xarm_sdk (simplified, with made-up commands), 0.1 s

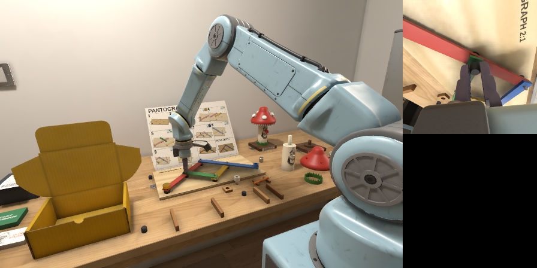R 218 -548 54, 0 0 -100, -14 -99 0, 15. Base. Camera 377 144 403, -30 -91 -29, -94 33 -5
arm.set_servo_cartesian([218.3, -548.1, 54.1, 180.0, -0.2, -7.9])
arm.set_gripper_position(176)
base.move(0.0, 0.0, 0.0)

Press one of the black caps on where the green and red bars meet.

arm.set_servo_cartesian([218.3, -548.1, 48.1, 180.0, -0.2, -8.0])
arm.set_gripper_position(1)
